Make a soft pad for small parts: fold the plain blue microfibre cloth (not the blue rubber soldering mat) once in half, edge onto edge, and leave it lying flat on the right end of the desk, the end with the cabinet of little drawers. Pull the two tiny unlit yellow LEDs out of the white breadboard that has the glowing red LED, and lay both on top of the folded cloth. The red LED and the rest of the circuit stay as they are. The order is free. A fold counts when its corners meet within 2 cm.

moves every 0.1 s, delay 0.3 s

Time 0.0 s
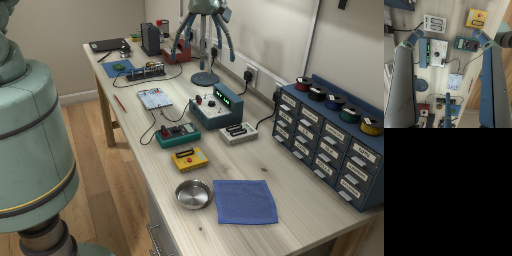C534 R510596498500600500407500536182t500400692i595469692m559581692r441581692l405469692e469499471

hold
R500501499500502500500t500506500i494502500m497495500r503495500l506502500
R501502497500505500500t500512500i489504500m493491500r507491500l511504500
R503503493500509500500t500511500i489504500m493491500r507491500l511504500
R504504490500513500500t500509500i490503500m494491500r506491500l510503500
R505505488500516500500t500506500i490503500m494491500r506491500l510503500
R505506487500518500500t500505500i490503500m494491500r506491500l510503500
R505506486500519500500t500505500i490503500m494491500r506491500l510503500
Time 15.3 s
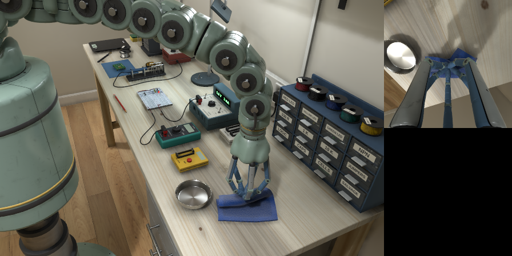C534 R536654401500600500558500419005t500493693i505498690m506509692r495507692l496499691e494546413

R500515488
R500512492
R499507496
hold
hold
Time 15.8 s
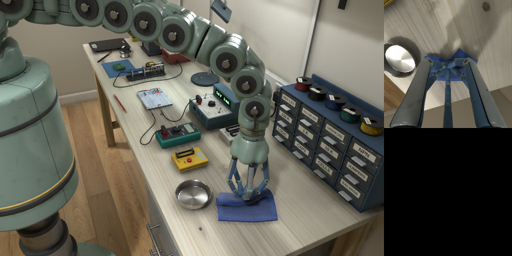C534 R536659400500600500558500419005t500494693i505498690m506509692r495507692l496499691e494552412

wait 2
Rt500510495i492502496m492489494r508489494l508502496
Rt500496497i505498499m500500497r500501497l494498499
Rt500484498i517495501m507510499r492511499l482494501
Rt500482499i520494502m509512500r490514500l479493502
Ri519494502m509512501r490514501l484495502
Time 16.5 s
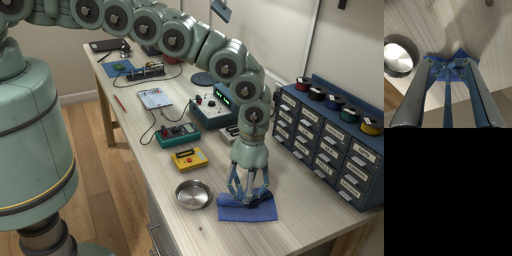C534 R536660400500600500558500419007t500492693i506498690m507509692r494508692l495498690e494552412

Rm504506500r496506500
Ri502499500
Ri498501500
hold
hold
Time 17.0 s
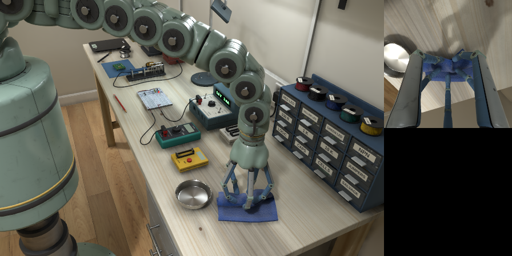C534 R536660400500600500558500419041t500474692i528491691m516522691r484522691l475492692e494552412

R500500500497500500500
R500499501494500500500
R500499503489500500500e500498523
R500499503484500500500
R500499504482500500500e498507539
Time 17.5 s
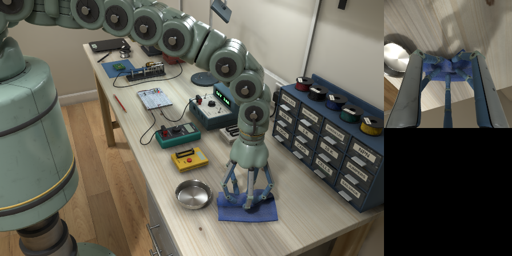C534 R536660400500600496558496419041t500474692i525492691m516522691r484522691l475492692e494552414

R500500503482500500500e497511536
R501498500486500500500
R500498497489500500500e500507516
R500500490
R501500484e504494488
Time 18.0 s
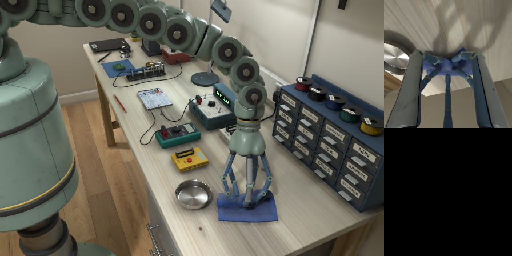C534 R536659399500595468558474423041t500474692i525492691m516522691r484522691l475492692e493556431

R500501480
R500501480500500500500
R499500481
R499500480
R500499480
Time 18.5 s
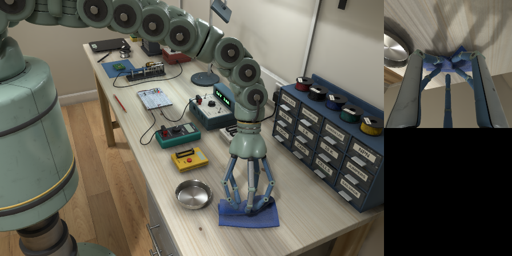C534 R536659391500593463558470425041t500474692i525492691m516522691r484522691l475492692e494555427

R500497482
R500487485
R499477489
R498473495504500500500
R496475501508500500500
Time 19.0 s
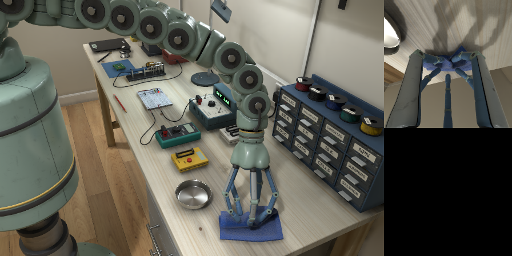C534 R536656381500593463558470425041t500474692i525492691m516522691r484522691l475492692e494553420

R493480504513500501500
R493482507517500500500
R492485508518500501500
R492486509517500501500
R493490507513500501500
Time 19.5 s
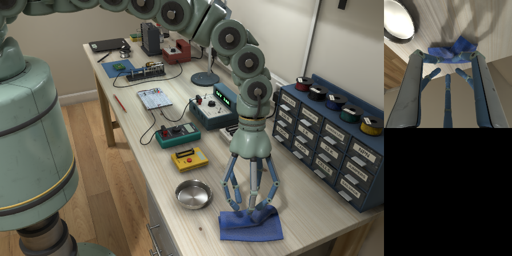C534 R533645383500598480559483421041t500474692i525492691m516522691r484522691l475492692e493535409

R496493504509501500500
hold
R499500501
hold
hold
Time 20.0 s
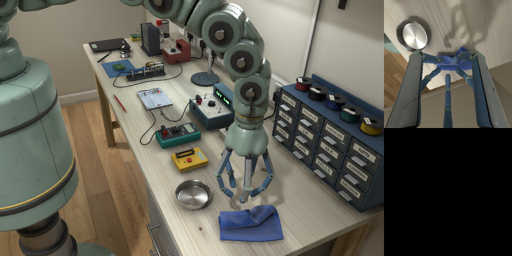C534 R530640387500600499558499419041t500474692i525492691m516522691r484522691l475492692e491529399

R501502501498500500500t500503500i497501500m499499501r501498500l503501500
R503505502495501500500t500505500i495502500m496494501r505493500l505502500
R504508503490503500500t500505500m494492500r503496500l505502500
R505510504486504499500t500505500i495502500m497495500r503496500l505502500
R506511506484504498500t500501500i499500500l502501500
R507512506483504498500t500505498i493502497m496494497r505493497l508502497e504519539
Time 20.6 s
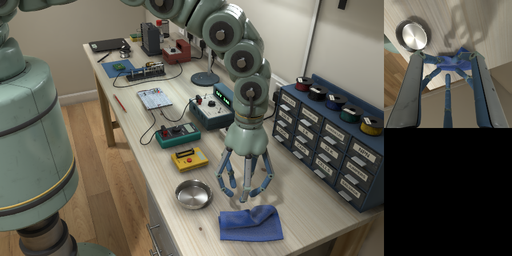C534 R531641387500600494557495418033t500478692i522493691m514519692r487518691l478493692e492531404

R507513505483504499500t500502500i498501500m499499500r501499500l502501500
R506513505483504499500t500503499i497501499m498497499r502498499l504501499
R507510504484504498500t500505498i493502498m496494498r503495498l507502498
R504510502487503498500t500500501i500500501m501501501r500500501l499500501
R504510499491502499500t500501500i498501500m499498500r501499500l502501500
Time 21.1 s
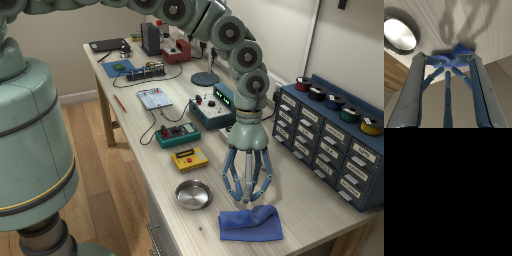C534 R534647388500594466551471419020t500483691i516495690m509513690r490513690l485495691e494543425

R502512498495501500500t500497502i505499502m503505502r497503502l495498502
R502512496e501512498
R500513494e502505492
R501511493t500499500e501505492
R500511494e500508494
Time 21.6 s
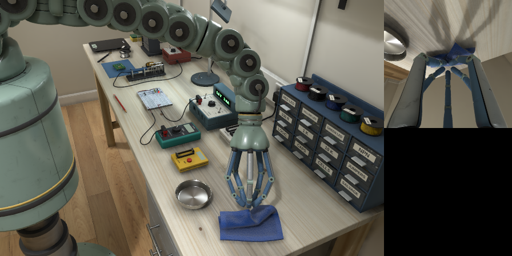C534 R536653387499587450547456423018t500484691i515495691m509512691r491513691l486495691e494557432

R500506496
hold
hold
R500500500
hold
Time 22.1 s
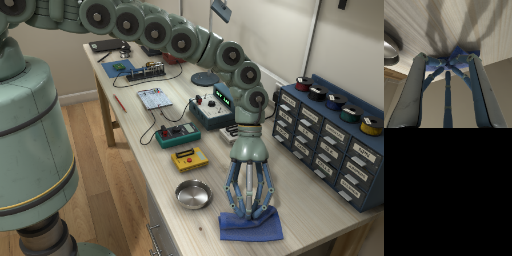C534 R536658384499587450547456423021t500483691i516495691m510514691r490514691l484495691e494560429

hold
Rt500502500i498501500m499498500r501499500l502501500
Rt500505500i496501500m497496500r502497500l504501500
Rl505501500
Rt500505500i496501500m497496500r502497500l505501500
Rt500505500i496501500m497496500r502497500l505501500
Ri496501500m497496500r502497500l505502500
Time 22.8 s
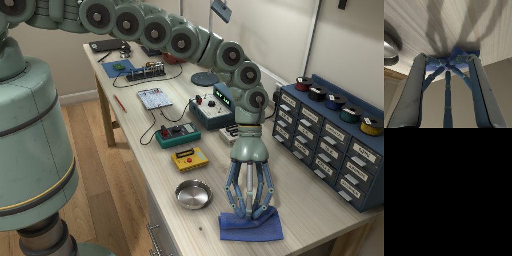C534 R536658384499587450547456423016t500486691i514495691m508511691r491512691l487496691e494560429

Rt500505500i496501500m497496500r502497500l505502500
Rt500505500i496501500m497496500r502497500l505502500
Rt500506500i495502500m496495500r503496500l506502500
Rt500507499i495502500m496494499r503496500l507502499
Rt500508499i494502500m495493499r504495500l508503499
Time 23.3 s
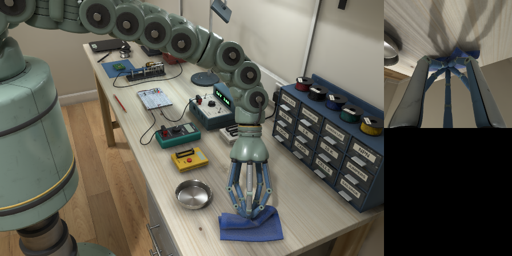C534 R536658384499587450547456423006t500492692i509497692m505507692r494509691l492498692e494560429

Rt500504498i493502499m494492498r504494499
Ri492503499m497495498r505493499l508503498
Ri491503498r505493498l507502497
Rt500506498i493502497m494492496r504495497l509503496
Rt500510496i487504493m490487493r507490494l515505493
Rt500514494i481506490m487482490r511485491l521507490
Rt500514494m486481490r511484491
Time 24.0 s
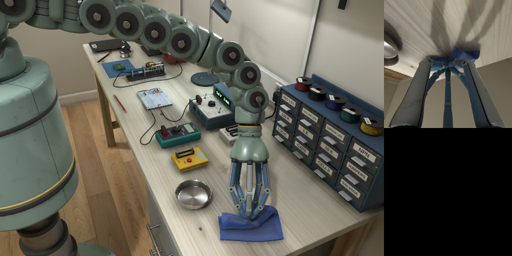C534 R536658384499587450547456423001t500494692i507498694m504506694r496506693l494498694e494560429

Rl521507490
Ri481506491
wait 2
R500498501502501499500
R500495501505502499500
R501492502509503499500
R500491502513504498500
R500489502515505498500
R500487503516506498500
R500489504516507499500
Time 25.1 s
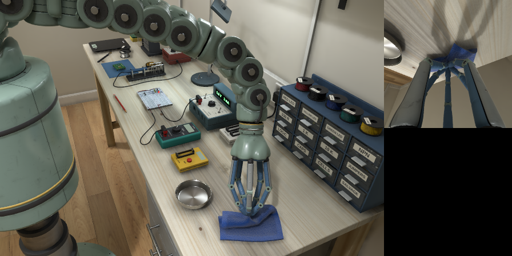C534 R537655386500592461542465417001t500494693i507498694m504506694r496506693l494498694e495551423

R501489504516507499500
R502490503516506499500
R500491503514505500500
R500494503510504500500
R500496502507502500500
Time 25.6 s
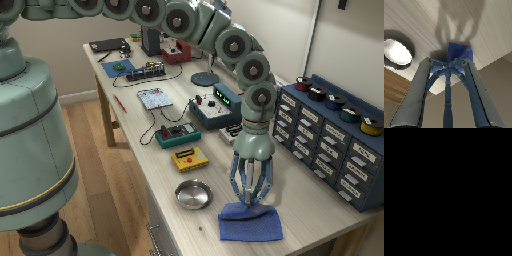C534 R537649390500599489531489406001t500494693i507498694m504506694r496506693l494498694e495541408

R500498501504501500500
R500500500
hold
hold
hold
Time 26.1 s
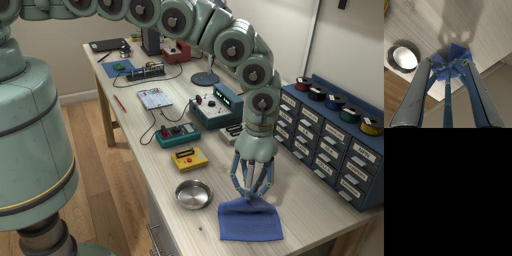C534 R537647391500600500527500404001t500494693i507498694m504506694r496506693l494498694e495539402

R500500500
hold
R500500498503500500500
R499501495506500500500
R499502490510500500500
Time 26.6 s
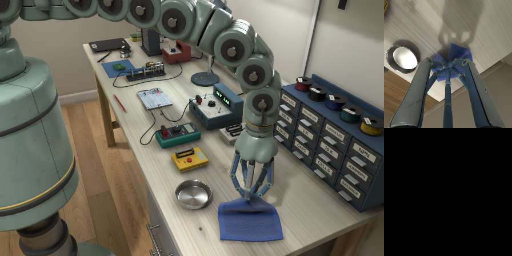C534 R537647391500600500527500404001t500494693i507498694m504506694r496506693l494498694e495539402

R499502489514500500500
R501502486516501499500
R500502486517500499500
R500504486517500496500e489523451
R499505486516501493500e486515453
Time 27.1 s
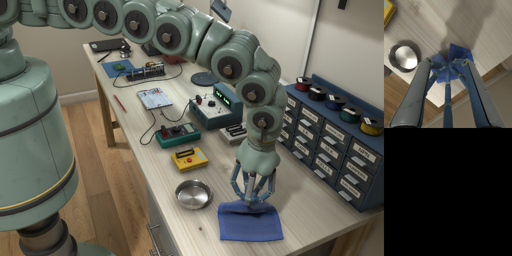C534 R537648387500598520527519405001t500494693i507498694m504506694r496506693l494498694e493546388

R497506487515501490500
R497508488513502488500
R497508487512503488500
R497509487511502489500
R498513487509502489500e481522472
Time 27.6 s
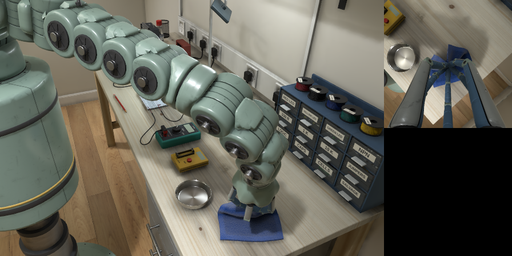C534 R537651382514588545530540413001t500494693i507498694m504506694r496506693l494498694e486555366

R498515485507502490500e481524472
R497515488506502493500e482524478
R499513492504501495500e486523486
R500507496502501497500
hold
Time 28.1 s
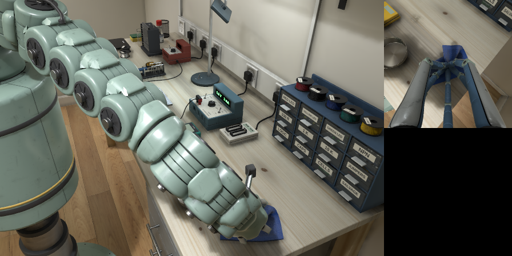C534 R536656376530576557535547419001t500494693i507498694m504506694r496506693l494498694e476567352

R500500500
hold
hold
hold
R498496503501499501500
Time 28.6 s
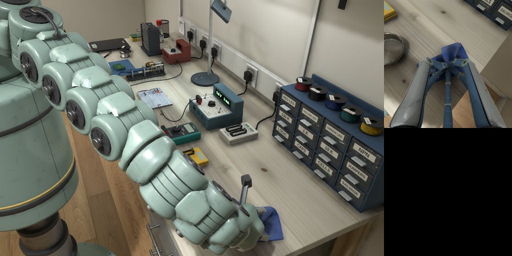C534 R537658375533574558536547420001t500494693i507498694m504506694r496506693l494498694e474570350

R497493506502498502500
R497495505502499502500
R496500502502499502500
R496505498e495510491
R497508495501500500500e490512487
Re492508491
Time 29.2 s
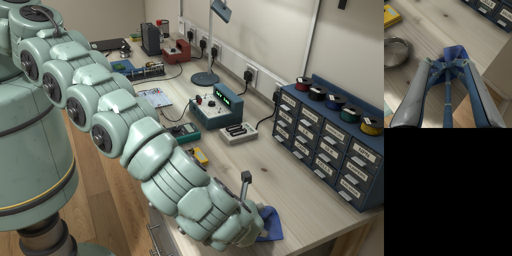C534 R535656377530573561536551422001t500494693i507498694m504506694r496506693l494498694e474570350

R500500499
R501500500500500499500
hold
R500500500
hold
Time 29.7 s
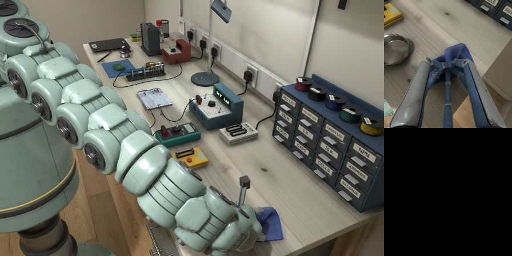C534 R534658375530573561536551422001t500494693i506498694m504506694r496506693l494498694e471573347

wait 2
Rt500512495i483505492m488484491r510487493l519506491
Rt500503497i493502495m495493494r504495495l508503494
Rt500494499i504499498m502503497r498503498l496499497
Rt500491499i508497498m505506498r495506499l492497497
Rt500490500i509497499m505507499r495507500l491497498
Rt500496500i505498500m503504500l494498500
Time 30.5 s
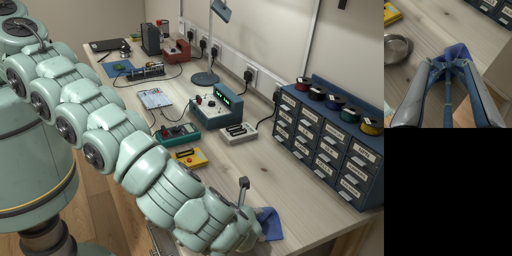C534 R534658375530573561536551422002t500493692i507498693m505506693r496506692l494498693e471573347

Rr499501500l498499500
hold
Ri499500500l501500500
hold
hold
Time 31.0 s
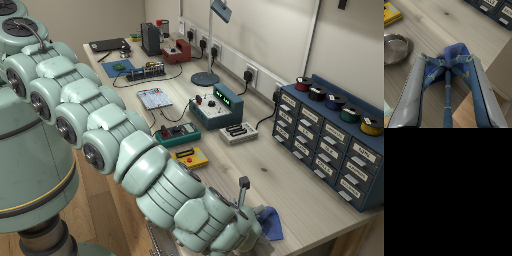C534 R534658375530573561536551422018t500485691i514495691m509513691r491512691l486495691e471573347

hold
R498494496
R496487493500500501500
R496484494499500502500
R499485499496500502500
R500488504491500504500
R501491507486500507500
R501491511484499508500
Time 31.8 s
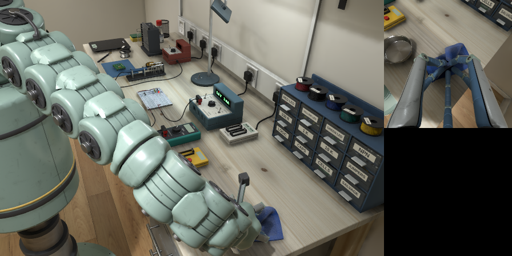C534 R533652373529575560535550421018t500485691i514495691m509513691r491512691l486495691e472563346

R502490513483499508500
R502491513482500509500
R503492513482500509500
R502492513483500509500
R502492513483500508500
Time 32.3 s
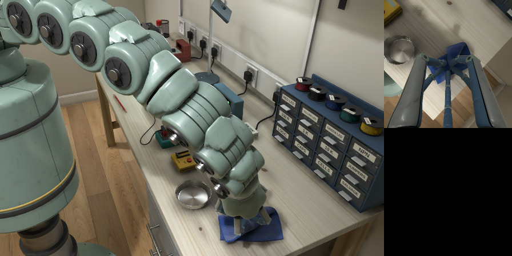C534 R533649377518592536530530409018t500485691i514495691m509513691r491512691l486495691e483541362

R503493513484500508500
R503493512485500507500
R502494509488500505500
R500497506492500504500
R500499502
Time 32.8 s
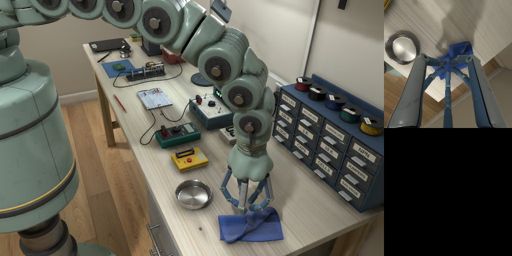C534 R533645382503600507527506404018t500485691i514495691m509513691r491512691l486495691e491534384

hold
hold
Rt500501500
Rt500507501i499500503m499499503r501499503l501500503
Rt500538498i496501508m497496508r502497507l504501507
Rt500565485i494502509m496494509r504495511l506502511
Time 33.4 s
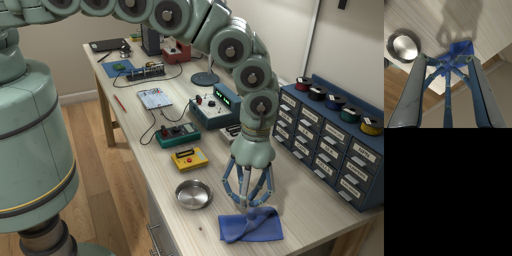C534 R533644383500600500527500404018t500485691i514495691m509513691r491512691l486495691e492534390

Rt500567476i494502508m496494508r500500510l500500510
Rt500542479i494502503m496494503r504494503l506502504
Ri494502501m496494500r504494500l507502500
Rt500505496i498501501m499498500r503495499l506502499
Rt500495504i493502495m498497496r503496496l504501496
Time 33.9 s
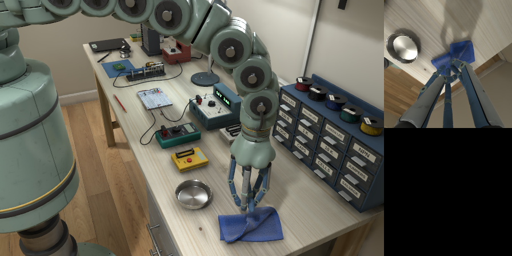C534 R533644383500600500527500404041t500555675i511497703m506509703r492512704l486496704e492534390

Rt500472517i496501479m496495481r504495480l504501478
Rt500451522i499500451m501501450r500500450l498500451
Rt500450516i507498441m502502437r499502437l492497436
Rt500466508i508497454m505506448r496506448l490497452
Rt500468513m501502473r499502473l493498476
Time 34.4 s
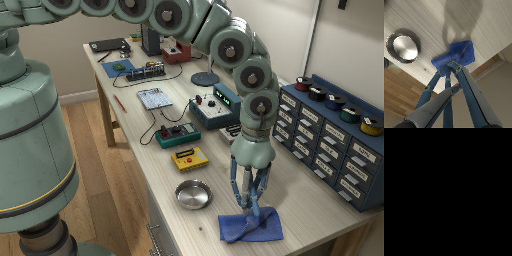C534 R533644383500600500527500404028t500546681i506498693m504506694r495507694l495498692e492534390

Rt500478511i502499489m500500485r500499484
Rt500492502i502499494m501501497r499501496l499500498
R500500501t500493502
R500501501499497499500
R499503502498494499500
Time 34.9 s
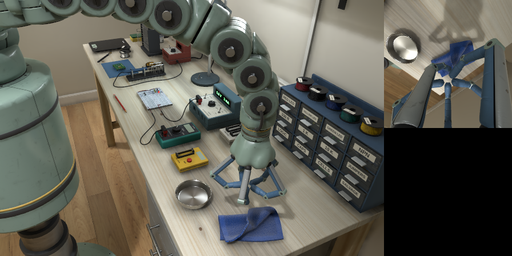C534 R533644383500600500527500404013t500508689i514495636m509512636r491512636l485495635e492534390

R498505504498489498500
R497506505498486497500
R496506506497484497500
R498507507496483497500
R496509507497482497500
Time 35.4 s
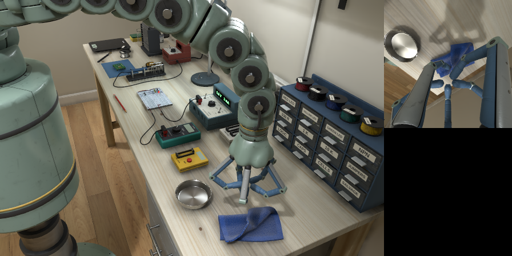C534 R533646384502600498538497408008t500500692i515495633m509512634r491512633l485495634e492533392

R497508506497482496500
R495508506497483497500
R497508507497483497500
R498507506497482496500e492502506
R496507506496482496500
